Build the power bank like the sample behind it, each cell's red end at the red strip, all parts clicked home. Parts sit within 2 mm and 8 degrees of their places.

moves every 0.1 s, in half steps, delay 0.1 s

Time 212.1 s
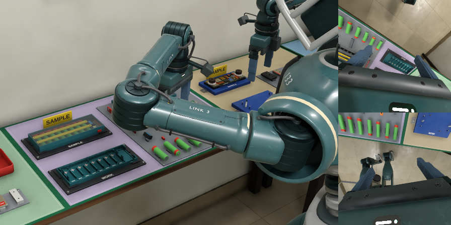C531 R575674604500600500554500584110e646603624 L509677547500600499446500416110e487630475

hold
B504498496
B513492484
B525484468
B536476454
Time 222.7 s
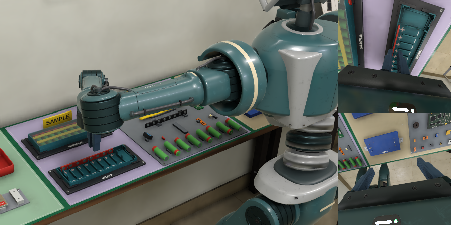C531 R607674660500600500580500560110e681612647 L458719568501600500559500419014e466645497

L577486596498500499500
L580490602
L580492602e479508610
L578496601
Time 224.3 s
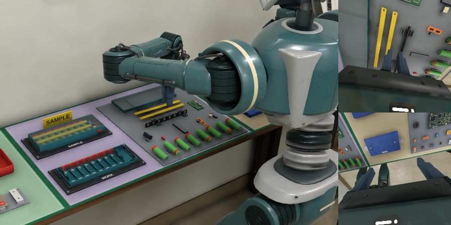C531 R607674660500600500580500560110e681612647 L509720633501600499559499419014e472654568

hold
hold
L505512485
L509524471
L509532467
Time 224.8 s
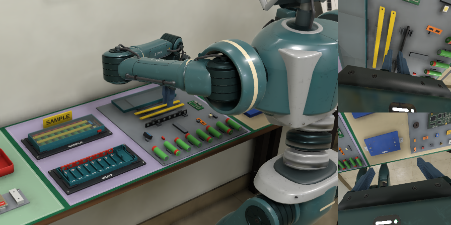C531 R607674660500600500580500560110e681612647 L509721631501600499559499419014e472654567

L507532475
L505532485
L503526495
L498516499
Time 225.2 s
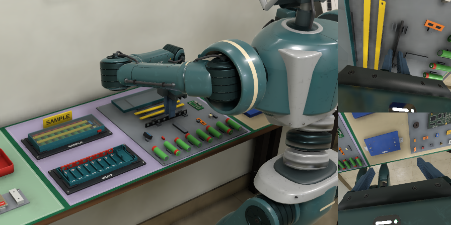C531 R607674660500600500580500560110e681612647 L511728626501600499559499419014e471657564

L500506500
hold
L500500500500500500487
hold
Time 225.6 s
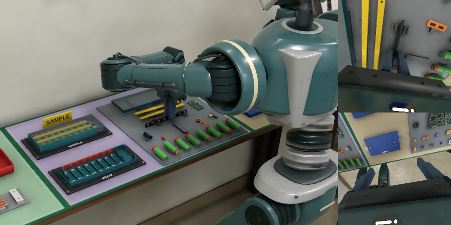C531 R607674660500600500580500560110e681612647 L511729626501600499559499419011e471658564

hold
hold
hold
hold
L500478500
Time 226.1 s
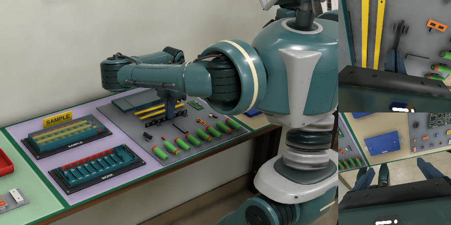C531 R607674660500600500580500560110e681612647 L511729626501600499559499419003e471658564

L499458497500498500500
L490458484500480500500
L480470468500458500500
L465482448500432500500
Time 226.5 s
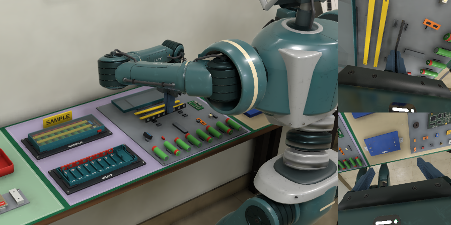C531 R607674660500600500580500560110e681612647 L509722623501600499570499429003e468655560

L455486432500412500500
L447490415498402499500
L441492408498400499500
L437494404498400499500
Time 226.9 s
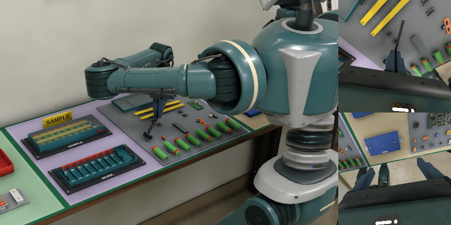C531 R607674660500600500580500560110e681612647 L499719609501600500598499479003e464655546

L438496402497400501500
L439498405497402501500e498480386
L438500402499400502500e508476384
L436500401500400500500e519478381
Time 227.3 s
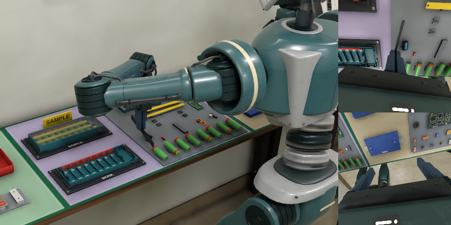C531 R607674660500600500580500560110e681612647 L486719589501600500587499550003e461652521

L437502404500402500500e527476391
L437504404498400499500
L437506404498400499500
L438510402498400499500
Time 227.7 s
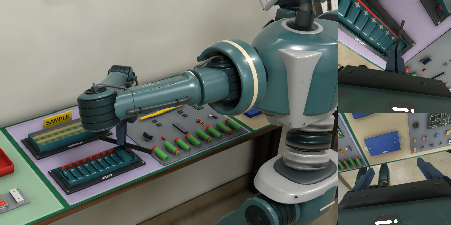C531 R607674660500600500580500560110e681612647 L473719568501600500532500595003e466647498

L439512405500402500500
L450512423499406502500
L462514445497416501500
L475514464498438499500
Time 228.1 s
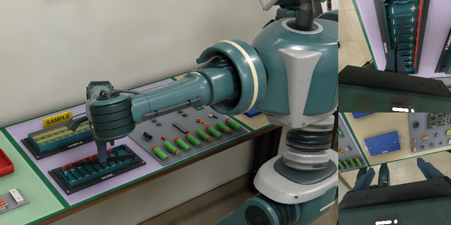C531 R607674660500600500580500560110e681612647 L461722550501600500463500593003e475641482

L486514478500464500500
L494510490500484500500
hold
L500500500500500500500
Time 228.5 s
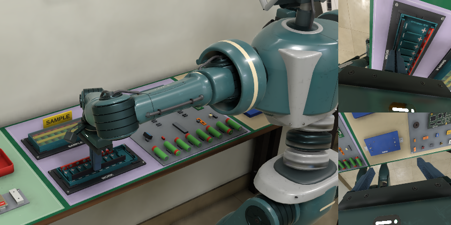C531 R607674660500600500580500560110e681612647 L458724546501600500441501581003e477640480

L502500501
hold
L500504500
L500510500
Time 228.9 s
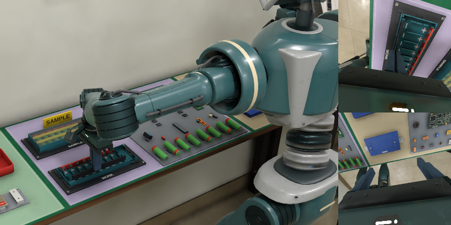C531 R607674660500600500580500560110e681612647 L458724546501600500441501581003e477640479

L500516500
L500520500
L500514500
hold
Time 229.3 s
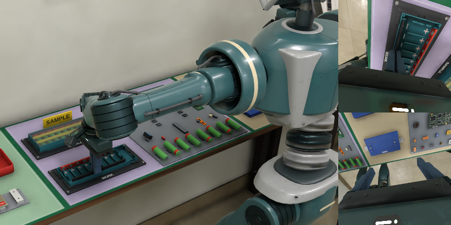C531 R607674660500600500580500560110e681612647 L458728546501600500442501581003e476640480

hold
L500502500500500500510
L500502500500500500507
hold
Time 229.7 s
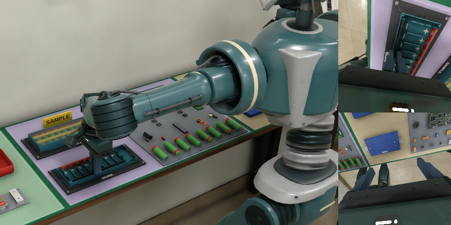C531 R607674660500600500580500560110e681612647 L458728546501600500442501581010e476640481

hold
L505498504
L513490510
L510488516
L501492516
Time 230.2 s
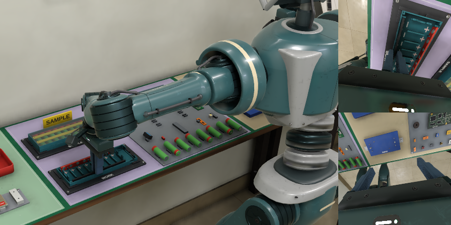C531 R607674660500600500580500560110e681612647 L459727547501600500441501581010e476640481

L494502513
L495512506
L500520500
L501528498
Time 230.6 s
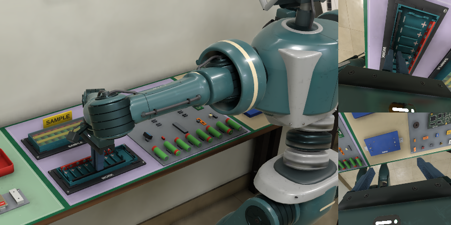C531 R607674660500600500580500560110e681612647 L459727550501600500442501581010e474641483

L501534498500500500500
hold
L501536498
hold
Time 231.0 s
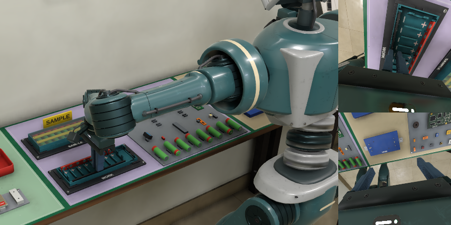C531 R607674660500600500580500560110e681612647 L459727550500600500441501581010e474642483

hold
L501506498
L504480502
L513468519
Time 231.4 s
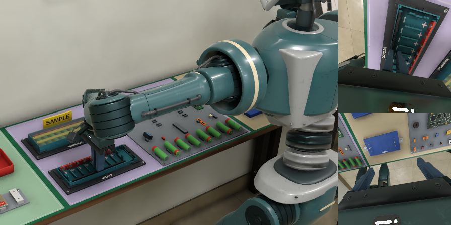C531 R607674660500600500580500560110e681612647 L459726550501600499442502581010e475641482

L530468539502500501535
L545482559
L556488577
L567490593e458530580
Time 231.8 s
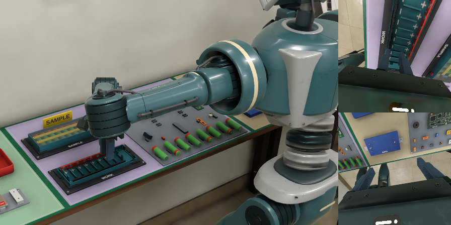C531 R607674660500600500580500560110e681612647 L466721559501600500442501581028e472643486

L575492604e455526600
L580494608e460530618
L580496606e470532625
L580498606e482532633
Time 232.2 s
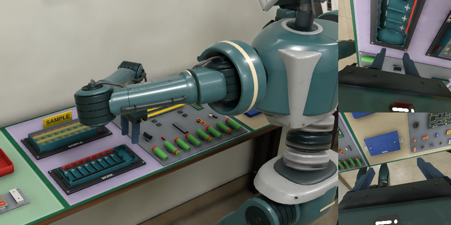C531 R607674660500600500580500560110e681612647 L485719584501600499442501581045e462651513

L580500608e493528636
L581500611e506526638
L580500608e518522635
L580502606
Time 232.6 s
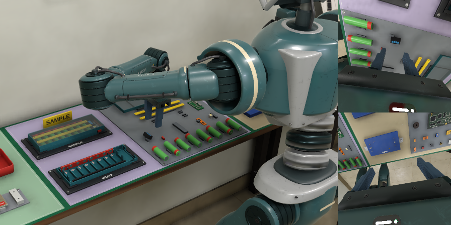C531 R607674660500600500580500560110e681612647 L499719604501600499442501581045e462655535

L582504607
L580504608
L581506609
L580508608
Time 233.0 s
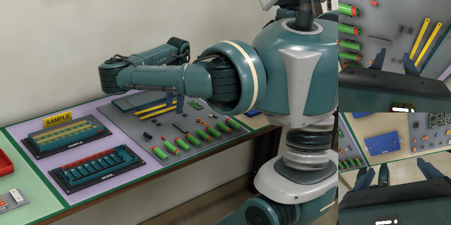C531 R607674660500600500580500560110e681612647 L516720626500600499442501581045e471659562

L579510605
L565512588
L547514564
L531514543
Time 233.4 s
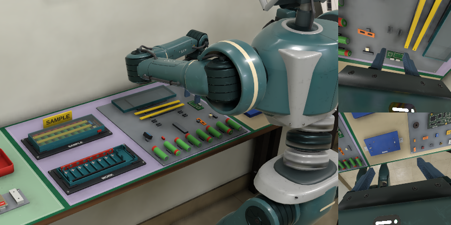C531 R607674660500600500580500560110e681612647 L531722646500600499442501581045e487661583

L519514526
L507510512
hold
hold
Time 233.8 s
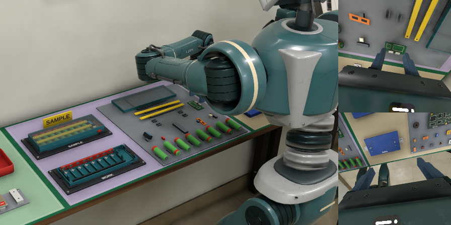C531 R607674660500600500580500560110e681612647 L535724651501600499442501581045e494663588

L500500500
L500502500500500500497
L500512500
L499524502
